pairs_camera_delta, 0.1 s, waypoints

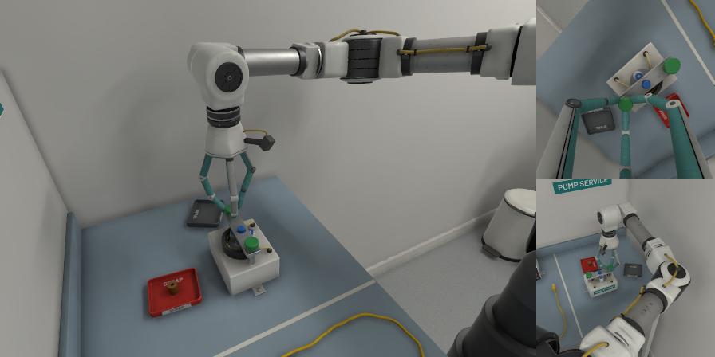R -80 65 673, 0 83 56, -70 39 -59, 22, tips 0 -18 199, 15 9 199, -15 9 199. Base. Camera 550, 0 -83 -56

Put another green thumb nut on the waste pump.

position x=+0 y=-2 z=-1 rotation rx=+0.3 ry=-37.0 rz=-25.0 grip=+6 thumb thumb_x=+0 thumb_y=-3 thumb_z=+0 index index_x=+2 index_y=+0 index_z=+0 middle middle_x=-2 middle_y=+2 middle_z=+0 | base forward=+1 left=+0 turn_left=+0.0
